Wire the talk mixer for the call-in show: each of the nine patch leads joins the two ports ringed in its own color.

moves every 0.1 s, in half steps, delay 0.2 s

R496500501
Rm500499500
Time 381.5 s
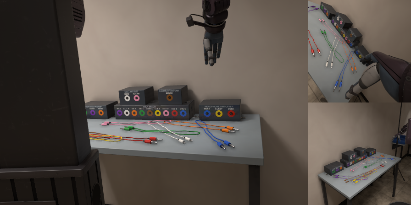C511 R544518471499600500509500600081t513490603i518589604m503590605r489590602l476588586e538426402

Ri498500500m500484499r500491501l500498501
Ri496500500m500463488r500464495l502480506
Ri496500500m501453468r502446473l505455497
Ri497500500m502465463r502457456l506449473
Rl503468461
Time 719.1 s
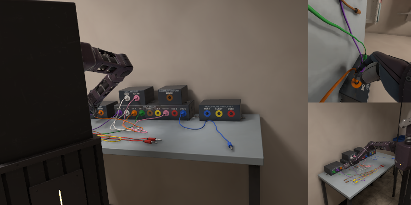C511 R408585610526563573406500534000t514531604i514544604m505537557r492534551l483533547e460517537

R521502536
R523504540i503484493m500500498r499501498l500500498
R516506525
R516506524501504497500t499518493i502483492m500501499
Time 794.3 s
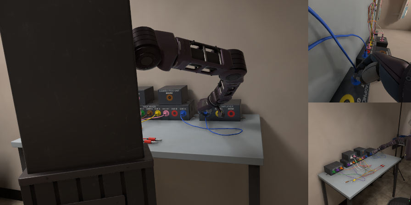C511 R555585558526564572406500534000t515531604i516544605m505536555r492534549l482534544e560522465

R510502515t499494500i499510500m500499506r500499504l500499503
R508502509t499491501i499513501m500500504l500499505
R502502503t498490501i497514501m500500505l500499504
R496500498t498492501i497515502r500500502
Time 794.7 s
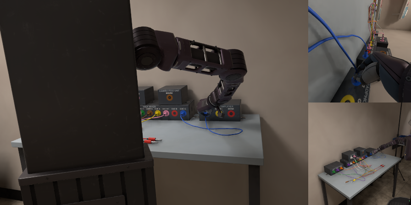C511 R556586558527563572406500535000t514529604i515546604m505536559r492534551l482534546e561521464

R491498494t499498500i498506500m500500502
Ri500499500r500500502
Rl500500501
Rr500500502
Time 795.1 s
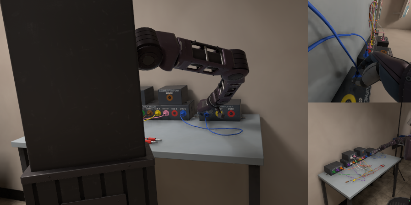C511 R555586558528563573407500536016t512520605i512561605m506536562r492533554l482533549e561521463

R499500498
hold
hold
hold
R496490493t500499500i500501500
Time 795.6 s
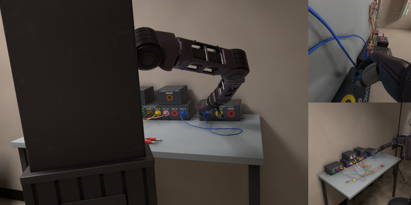C511 R555586558528563573407500536014t512521605i512558605m506536562r492533556l482533550e561521463

R490482485
R477472476500496500500
R460468471500490500500
R434474472500482500500
R412484474500474500500
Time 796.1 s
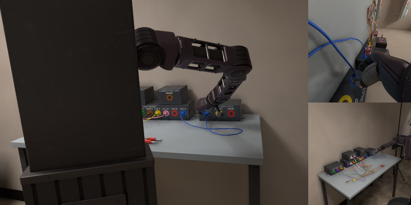C511 R553582554527563573406500534015t512520605i513559605m506536562r492533556l482533550e564516459

R399492477500468500500
R394496476500466500500
R391498476500466500500
R393498475500466500500
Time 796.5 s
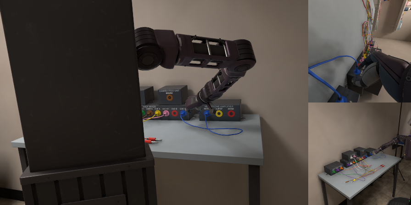C511 R534579549513563577401500516015t512520605i513559605m506536562r492533556l482533550e564514459

R393498475500466500500
R393500475500466500500
R393500475500466500500
R393498475498466501500
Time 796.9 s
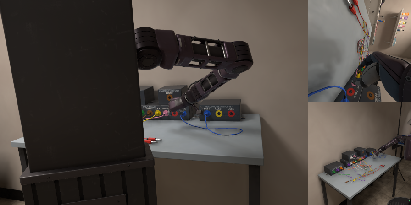C511 R512579544494563578400501492015t512520605i513559605m506536562r492533556l482533550e562516463

R393496475498466501500
R390498474500466500500
R392498473500466500500e468504554
R392498470500466500500
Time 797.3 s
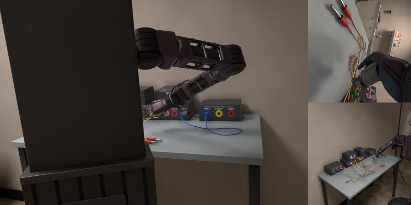C511 R490579539476563574405500469015t512520605i513559605m506536562r492533556l482533550e558518472

R397498462500466500500
R401498455500466500500
R405498445500466500500
R407498441500466500500
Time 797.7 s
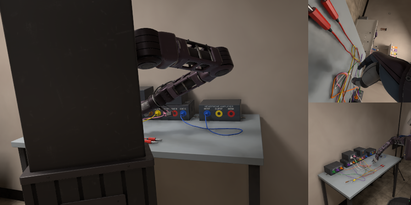C511 R468579532459563566415501447015t512520605i513559605m506536562r492533556l482533550e550519483

R407498439500466500500
R407498439500466500500
R407498439500466500500
R409498440500466500500
